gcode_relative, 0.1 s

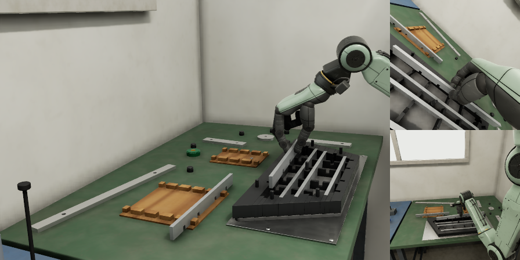R 535 80 90, 3 -5 -100, 100 -8 4, 3, tips 20 45 149, 31 68 150, 8 67 150, -14 52 67. Base. Camera 426 1174 417, 31 -92 -25, -95 -31 -4

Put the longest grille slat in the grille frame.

G91 G1 X-0.3 Y0.4 Z-5.6 A-0.2 B-0.1 C0.3 S0.0
